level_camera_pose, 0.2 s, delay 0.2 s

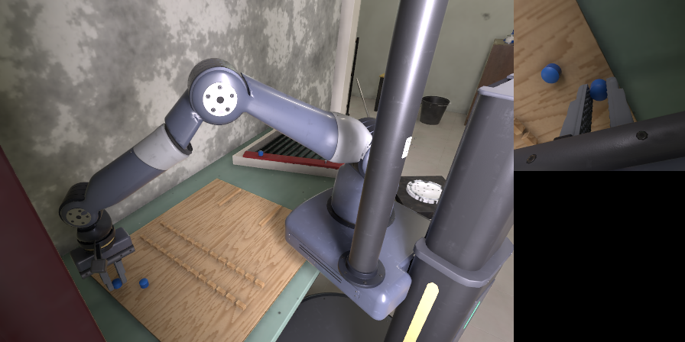R -342 570 450, 0 100 0, -73 0 -68, 19. Base. Camera 615, -1 53 85, 100 3 0
R414643362500600500427500432019 B500500500

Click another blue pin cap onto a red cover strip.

R422631371500600500427500432000
